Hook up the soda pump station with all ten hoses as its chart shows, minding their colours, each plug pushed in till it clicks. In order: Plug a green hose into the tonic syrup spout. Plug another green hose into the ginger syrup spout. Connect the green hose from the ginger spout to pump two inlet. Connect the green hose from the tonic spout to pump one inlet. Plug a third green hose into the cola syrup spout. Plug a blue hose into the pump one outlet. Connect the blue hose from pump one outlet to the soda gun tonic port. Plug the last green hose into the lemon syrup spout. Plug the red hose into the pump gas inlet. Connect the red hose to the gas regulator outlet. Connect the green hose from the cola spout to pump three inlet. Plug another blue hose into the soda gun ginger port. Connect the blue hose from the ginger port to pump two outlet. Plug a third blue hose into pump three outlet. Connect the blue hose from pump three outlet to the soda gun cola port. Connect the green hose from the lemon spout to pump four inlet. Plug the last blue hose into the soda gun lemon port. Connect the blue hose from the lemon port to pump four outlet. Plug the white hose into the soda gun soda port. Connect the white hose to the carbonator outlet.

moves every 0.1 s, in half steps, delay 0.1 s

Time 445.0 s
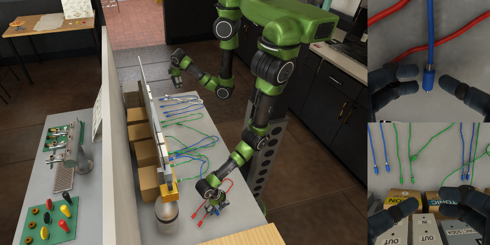C542 R485721586504598483543483411023t500479630i512520630m488519630e560703550 L540807408503600493595500530023t500521630i512480631m488481630e582703445

L500516500
hold
Lt500496500i500505500m500504500
hold
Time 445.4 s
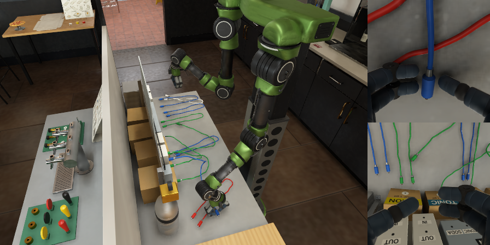C542 R485721586504598483543483411023t500479630i512520630m488519630e561703550 L540809408503600493595500530022t500520629i512480631m488481630e580703444

Li500505500m500505500
Lt500496501i500505500m500505500
L503504500i500505500m500505500
Lt500502501i500505500m500499500
